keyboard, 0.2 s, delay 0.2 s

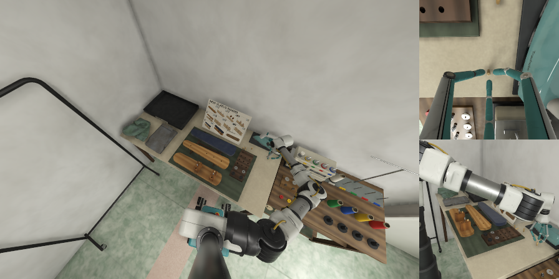R 521 1143 469, 0 100 0, 87 1 50, 23, tips 0 -18 200, 16 9 200, -16 9 200. Base. Camera 1992, -1 87 49, 100 1 0

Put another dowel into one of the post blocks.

-
